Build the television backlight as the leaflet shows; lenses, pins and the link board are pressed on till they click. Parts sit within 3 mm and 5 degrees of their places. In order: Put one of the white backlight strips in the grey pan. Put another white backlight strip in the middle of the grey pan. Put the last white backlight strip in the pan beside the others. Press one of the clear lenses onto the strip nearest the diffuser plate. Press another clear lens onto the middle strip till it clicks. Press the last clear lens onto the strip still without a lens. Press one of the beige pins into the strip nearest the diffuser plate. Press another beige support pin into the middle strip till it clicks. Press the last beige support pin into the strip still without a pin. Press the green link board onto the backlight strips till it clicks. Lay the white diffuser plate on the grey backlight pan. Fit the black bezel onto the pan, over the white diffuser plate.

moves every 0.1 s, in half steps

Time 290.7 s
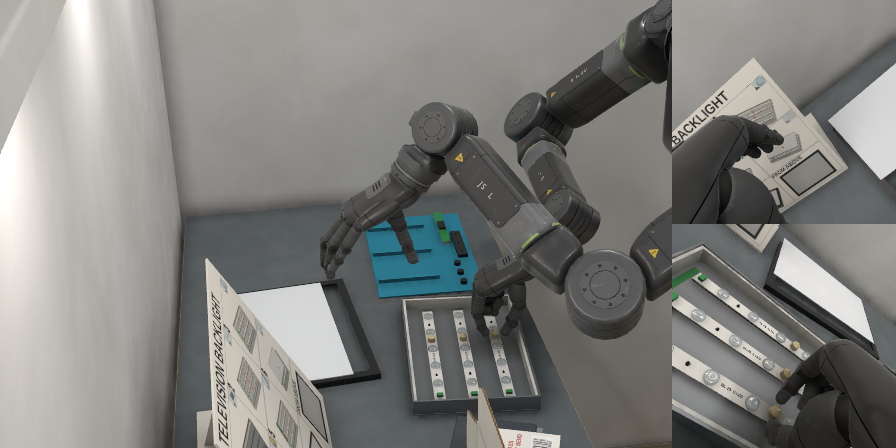C527 R551749635494600500400494499007t515531624i516563625m506544574r490540566l478539559e580694714 L502693596500600500600500509096t515512623i521394624m504394625r487393622l472396602e573679545

hold
R500498500
R500496498
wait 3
R502500500
hold
hold
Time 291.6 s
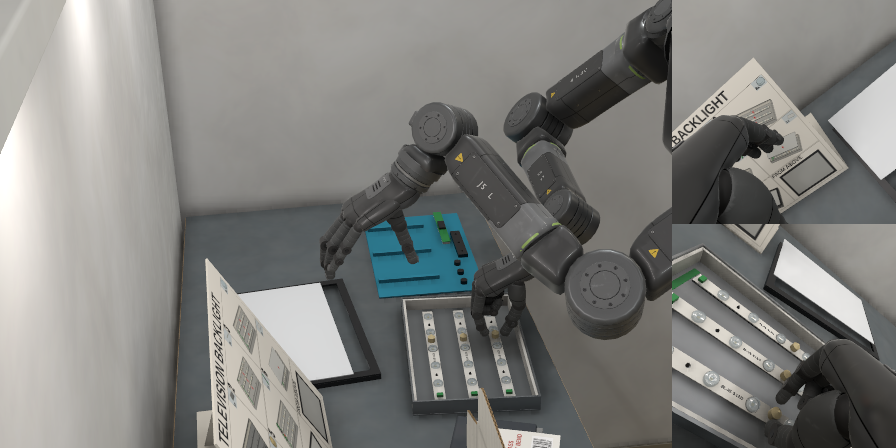C527 R551749635494600500400494499007t515531624i516563625m506544574r490540566l478539559e580694714 L502693596500600500600500509096t515512623i521394624m504394625r487393622l472396602e573679545

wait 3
Rt500505500i500496500
hold
Rt500505500i500495500
Rt500505500i500495500
Rt500501500i500499500
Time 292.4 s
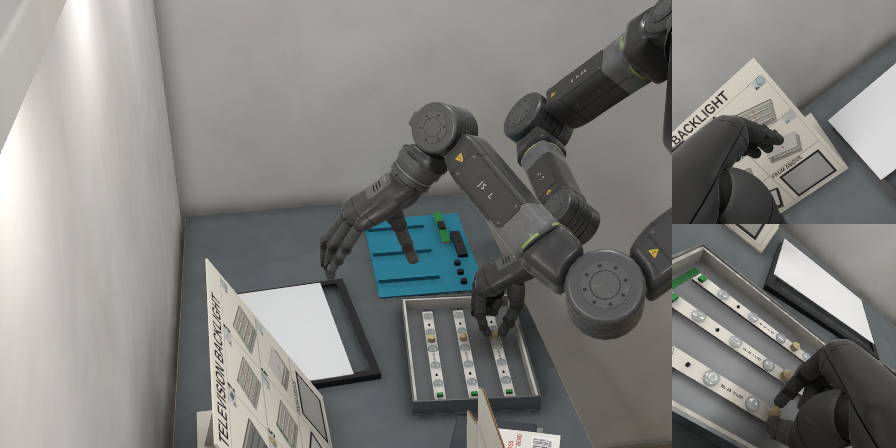C527 R551749635494600500400494499001t515535625i516559626m506544574r490540566l478539559e580694714 L502693596500600500600500509096t515512623i521394624m504394625r487393622l472396602e573679545

Rt501505498i501495498m500500499r500500499l501500499
Rt502510496i502491496m500500497r500500497l501500497
hold
R502498500t501510497i501490497m500500497r500500497l501500497
Rm500500497r500500497
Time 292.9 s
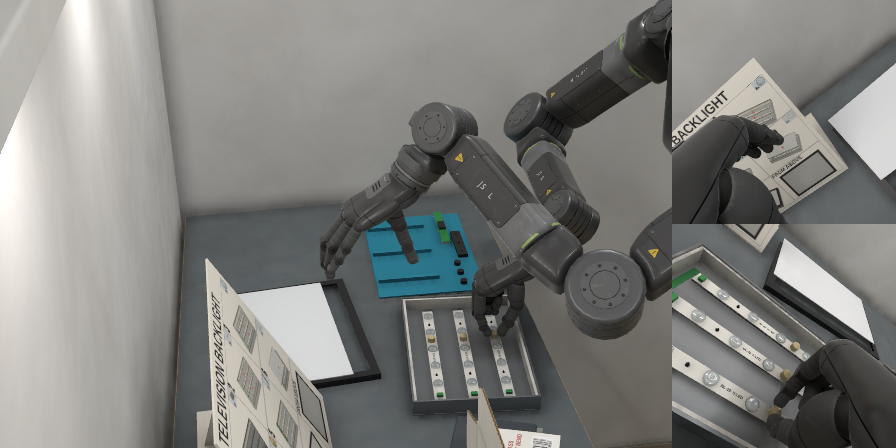C527 R551749635494600500400494499000t515536624i516558625m506544571r490540563l479539556e580694714 L502693596500600500600500509096t515512623i521394624m504394625r487393622l472396602e573679545

Rm500500497l500500498
Rm500500497r500500497l500500498
hold
Rm500500497r500501497l500501498
hold
Rm500500497r500501498l500501498
hold
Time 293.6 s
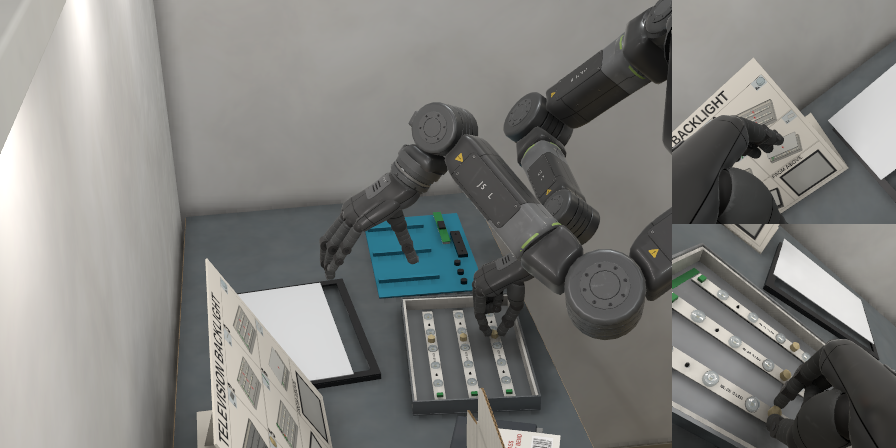C527 R551749635494600500400494499000t515536624i516558625m506544564r490541557l478541552e580694714 L502693596500600500600500509096t515512623i521394624m504394625r487393622l472396602e573679545

hold
Rm500501499r500501499l500501499
hold
hold
R502500500r499502499
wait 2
R504500502t501513496i502486495
R506500502t502515495i503485494
R506502502
